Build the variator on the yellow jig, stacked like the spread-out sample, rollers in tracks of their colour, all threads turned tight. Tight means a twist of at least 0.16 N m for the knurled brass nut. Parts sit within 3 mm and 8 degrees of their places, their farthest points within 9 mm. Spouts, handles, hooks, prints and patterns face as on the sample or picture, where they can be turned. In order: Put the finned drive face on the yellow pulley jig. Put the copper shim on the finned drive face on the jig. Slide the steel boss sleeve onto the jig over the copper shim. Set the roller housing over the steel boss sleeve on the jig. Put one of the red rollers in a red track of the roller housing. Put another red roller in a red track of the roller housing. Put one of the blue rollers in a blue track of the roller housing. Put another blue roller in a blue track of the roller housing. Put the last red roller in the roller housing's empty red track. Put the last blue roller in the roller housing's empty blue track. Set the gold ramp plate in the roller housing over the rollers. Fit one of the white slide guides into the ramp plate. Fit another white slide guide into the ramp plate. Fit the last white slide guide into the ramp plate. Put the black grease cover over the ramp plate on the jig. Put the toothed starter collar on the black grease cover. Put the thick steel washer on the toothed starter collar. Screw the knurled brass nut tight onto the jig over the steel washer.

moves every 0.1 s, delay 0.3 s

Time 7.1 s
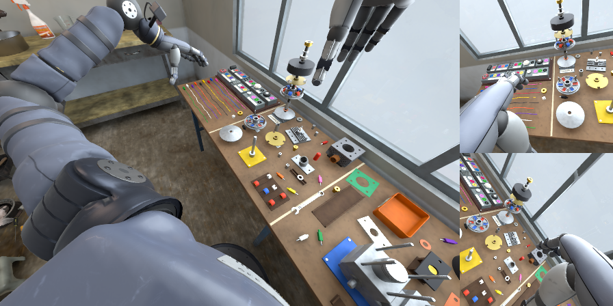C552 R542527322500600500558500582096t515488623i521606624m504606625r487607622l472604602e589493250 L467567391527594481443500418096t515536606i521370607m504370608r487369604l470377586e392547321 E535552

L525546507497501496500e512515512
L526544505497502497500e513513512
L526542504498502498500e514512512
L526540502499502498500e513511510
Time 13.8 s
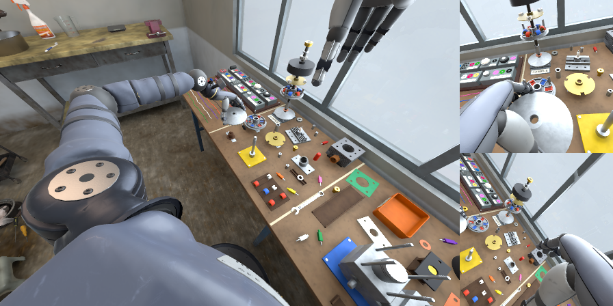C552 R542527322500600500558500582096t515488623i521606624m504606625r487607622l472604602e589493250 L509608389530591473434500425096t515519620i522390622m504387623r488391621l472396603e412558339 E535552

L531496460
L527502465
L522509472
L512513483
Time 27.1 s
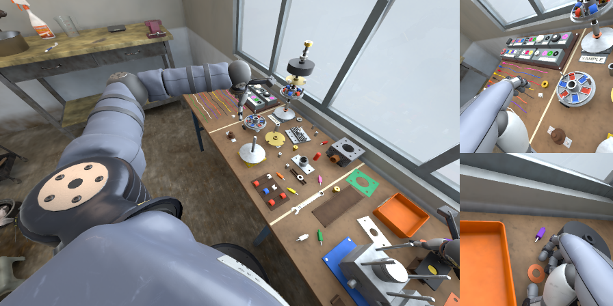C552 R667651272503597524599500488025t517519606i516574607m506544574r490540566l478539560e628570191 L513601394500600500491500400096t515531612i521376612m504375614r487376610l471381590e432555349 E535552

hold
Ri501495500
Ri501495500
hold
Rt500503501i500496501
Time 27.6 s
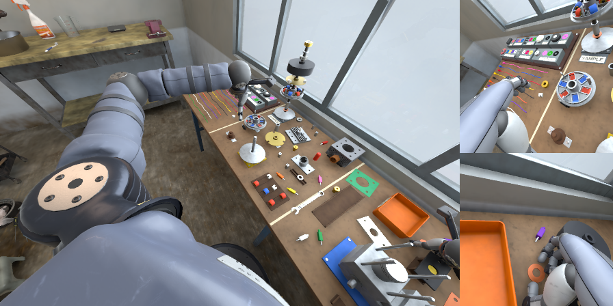C552 R667651272503597524599500488020t517522606i517569607m506544574r490540566l478539560e628570191 L513601394500600500491500400096t515531612i521376612m504375614r487376610l471381590e432555349 E535552

Rt500504501i500496501
Rt500504500i500495500
Rt500501500i500499499
Rt500503499i501497498m500500499r500500499l500500499
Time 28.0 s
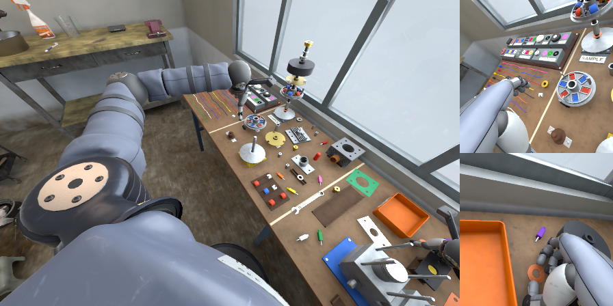C552 R667651272503597524599500488015t517524606i518565608m506544574r490540566l478539560e628570191 L513601394500600500491500400096t515531612i521376612m504375614r487376610l471381590e432555349 E535552

Rt500504498i501495497m500500497r500500497l501500497
Ri501495498
R501501500m500500497r500500497l501501497
R501498500t499502499m500500497r500500497
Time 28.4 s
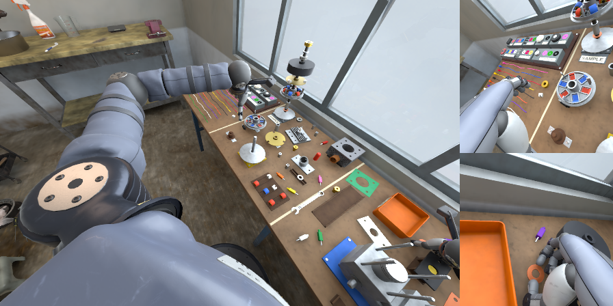C552 R667651272503597524599500488014t518525607i518565608m506544573r490540565l479539559e628570191 L513601394500600500491500400096t515531612i521376612m504375614r487376610l471381590e432555349 E535552

R500495500m500500497r500500497l500500498
R500492500m500500497r500500497l500500498
R500490500t499500498i501496498m500500497r499501498
R500490500l500501499
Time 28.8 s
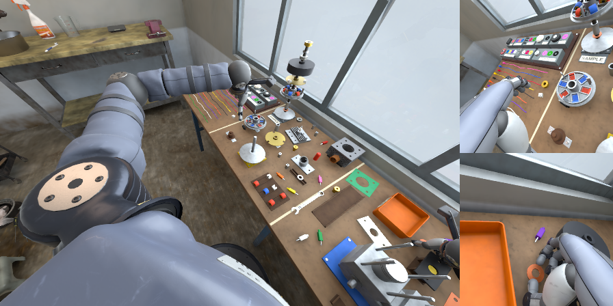C552 R666650272503597524599500488014t518526607i518566608m506544569r491540561l479540555e628570191 L513601394500600500491500400096t515531612i521376612m504375614r487376610l471381590e431555349 E535552

R500492500t499501499m500501500r500501500
Ri500496499m500500501r500501501l500500501
hold
hold
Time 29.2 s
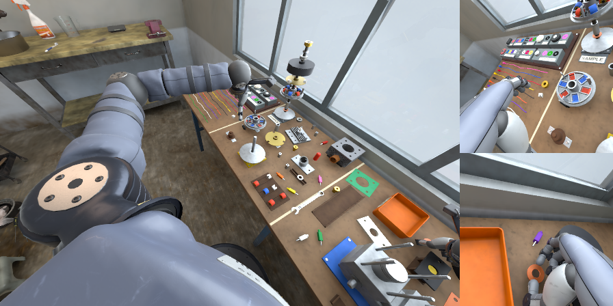C552 R667646272503597524599500488015t517525606i518565608m506544567r490541559l479541554e628568190 L513601394500600500491500400096t515531612i521376612m504375614r487376610l471381590e432555349 E535552

hold
R500494500
R499485500
R496472502
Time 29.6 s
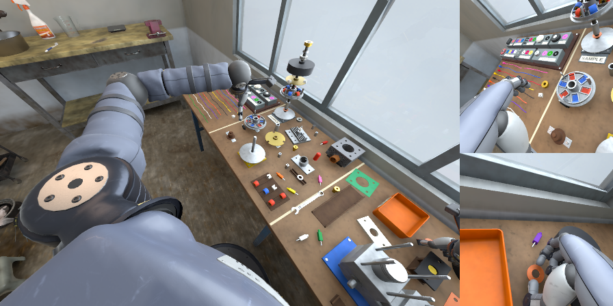C552 R667646272503597524599500488015t517525607i517565608m506544567r490541560l478540555e628568189 L513601394500600500491500400096t515531612i521376612m504375614r487376610l471381590e431555349 E535552

R492462505500499500500e502485496
R482460512500495500500
R471465520500490500500
R462476526500487501500
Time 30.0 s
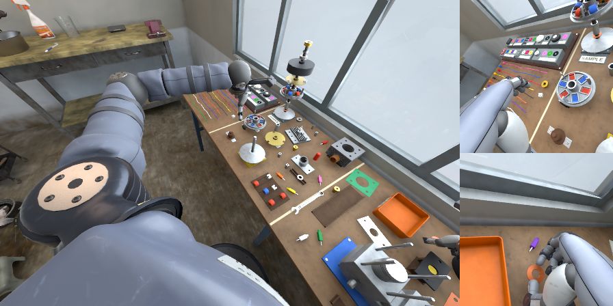C552 R665635273503597524599500488015t517525607i517565608m506544567r490541560l478540555e628564187 L513601394500600500491500400096t515531612i521376612m504375614r487376610l471381590e431555349 E535552

R458485529500485500500
R456491530500485500500
R456492531500486500500e503502522
R456492531500486500500e503501525
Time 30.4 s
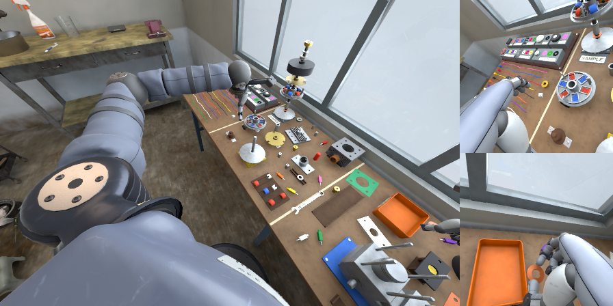C552 R650624283499597524600500506015t517525607i517565608m506544567r490541560l478540555e629562190 L513601394500600500491500400096t515531612i521376612m504375614r487376610l471381590e432555349 E535552

R455492531500486500500e502503527
R455493530500486501500e501503529
R456491531500486501500
R456492530500486500500
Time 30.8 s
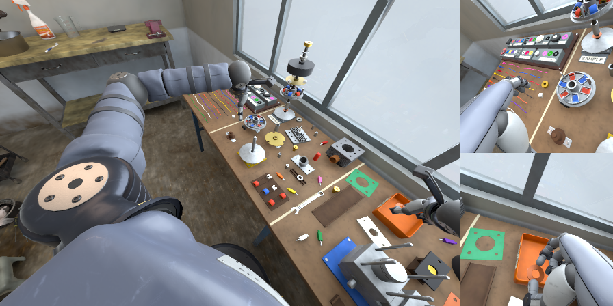C552 R633621295495597523597499525015t517525607i517565608m506544567r490541560l478540555e630563197 L513601394500600500491500400096t515531612i521376612m504375614r487376610l471381590e432555349 E535552

R455492530500486500500
R455492530500486500500
R456491530500486500500e494500536
R456492531501486501500e492498537
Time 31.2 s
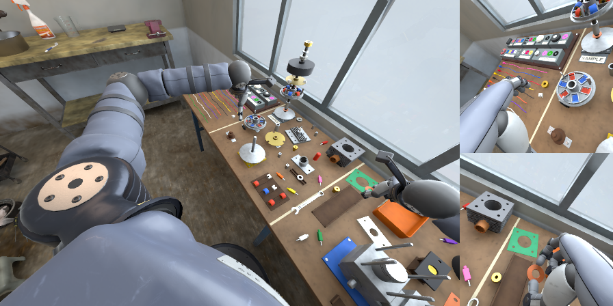C552 R611617309489597521588500547015t517525607i517565608m506544567r490541560l478540555e630566215 L513601394500600500491500400096t515531612i521376612m504375614r487376610l471381590e431555349 E535552

R456492531501487501500e489500538
R456492530500488500500e487499539
R456492530500488500500
R455492530500487500500
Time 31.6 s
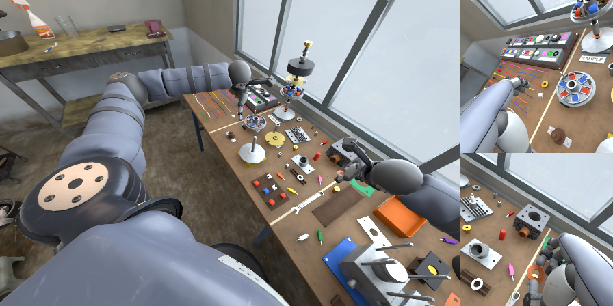C552 R594614321485597519578500562015t517525607i517565608m506544567r490541560l478540555e627566227 L513601394500600500491500400096t515531612i521376612m504375614r487376610l471381590e432555349 E535552

R455491530501488500500
R456491530501488500500e478495537
R456492530500488500500e476493536
R456492530500488500500e474495534
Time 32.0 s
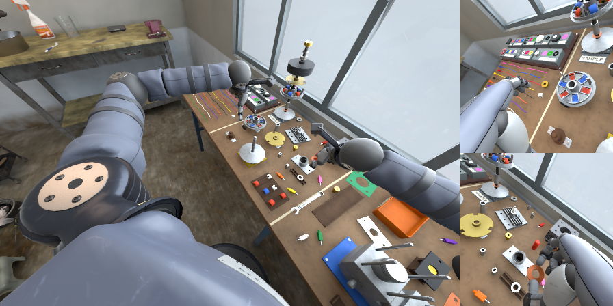C552 R572610336482597516564500577015t517525607i517565608m506544567r490541560l478540555e618566248 L513601394500600500491500400096t515531612i521376612m504375614r487376610l471381590e432555349 E535552

R455492531501487501500e472497532
R455491530501487501500e470496531
R456491530501488500500e468494530
R456494530500488500500t499502498i501496498
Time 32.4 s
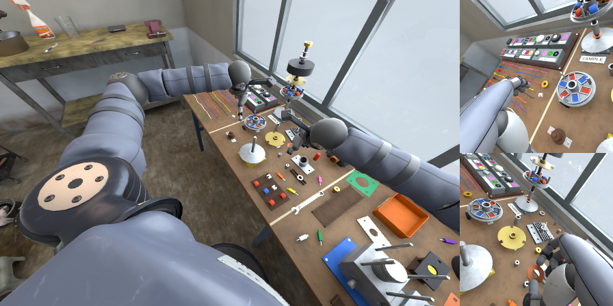C552 R552607349479597512548500587015t517525607i517565608m506544567r490541560l478540555e607564263 L513601394500600500491500400096t515531612i521376612m504375614r487376610l471381590e432555349 E535552

R457499529500487500500i501495498r500500499l501500499
R467513523501486500500t499503498m500500499
R479526515501487500500m500501498r500501498l500501498
R491526507501492501500
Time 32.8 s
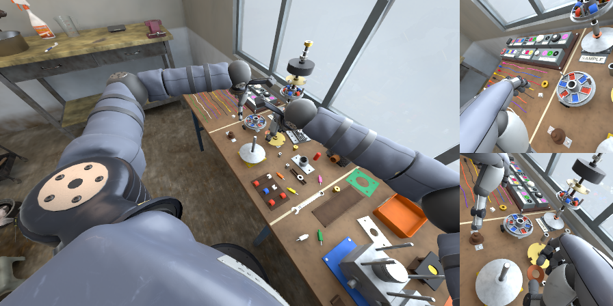C552 R533604362477597507531500595015t517525607i518565609m506544567r490541560l478540555e592562275 L513601394500600500491500400096t515531612i521376612m504375614r487376610l471381590e432555349 E535552

R498518502501496501500m500500498r500501498
R501510500i501495498
Rt499501499i500496498m500500501r500500501
Rm500500502l501499501
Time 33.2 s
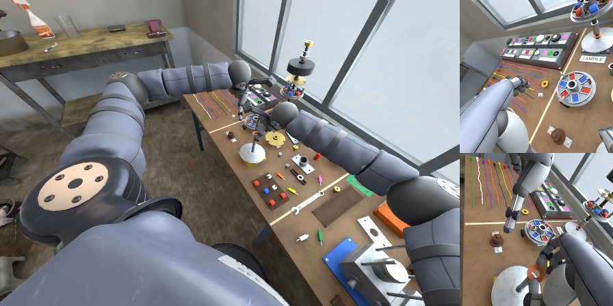C552 R527614366476597505518500598015t517525607i517565609m506545565r490542558l478541553e587567277 L513601394500600500491500400096t515531612i521376612m504375614r487376610l471381590e431555349 E535552

R500500499i501496498r500499502l501499502
Rt500501499m500500502
hold
hold
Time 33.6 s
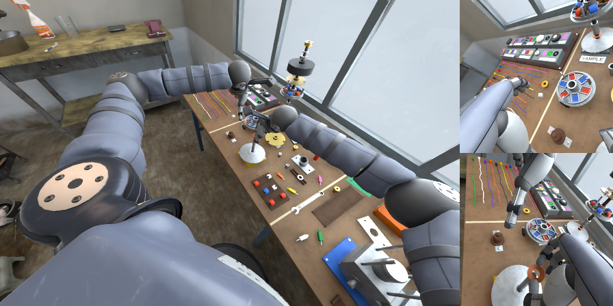C552 R527615366476597505517499598015t517525607i517565609m506544566r490542559l479540553e587568277 L513601394500600500491500400096t515531612i521376612m504375614r487376610l471381590e432555349 E535552

R499501500500500499500
R499503499499500498500
R499506499e497499502
R500507500500500501500e501501499
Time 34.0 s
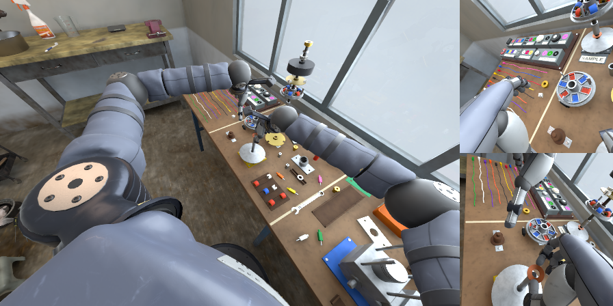C552 R527615366476597505518499598015t517525607i518565608m506544568r490541560l479540554e587568277 L513601394500600500491500400096t515531612i521376612m504375614r487376610l471381590e432555349 E535552

R501509500502500508500
R503511499503500514500
R502512499502500511500
R501514499
